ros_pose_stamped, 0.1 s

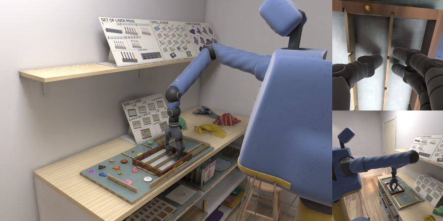R 616 -130 57, -2 -2 -100, -100 9 2, 15, tips 0 -19 176, 15 18 178, -15 18 178. Base. Camera -80 1105 772, 50 -81 -30, -85 -53 3
pose: {position: {x: 0.6160, y: -0.1295, z: 0.0565}, orientation: {x: 0.675, y: -0.738, z: 0.002, w: 0.015}}
gripper: {position: 0.0148}
thumb: {thumb_x: 0.0000, thumb_y: -0.0194, thumb_z: 0.1763}
index: {index_x: 0.0152, index_y: 0.0177, index_z: 0.1783}
middle: {middle_x: -0.0152, middle_y: 0.0181, middle_z: 0.1783}
base: {forward: 0.0000, left: 0.0000, turn_left: 0.000}

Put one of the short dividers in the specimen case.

pose: {position: {x: 0.6250, y: -0.1396, z: 0.0852}, orientation: {x: 0.675, y: -0.738, z: 0.002, w: 0.016}}
thumb: {thumb_x: 0.0000, thumb_y: -0.0190, thumb_z: 0.1766}
index: {index_x: 0.0152, index_y: 0.0176, index_z: 0.1783}
middle: {middle_x: -0.0152, middle_y: 0.0179, middle_z: 0.1783}
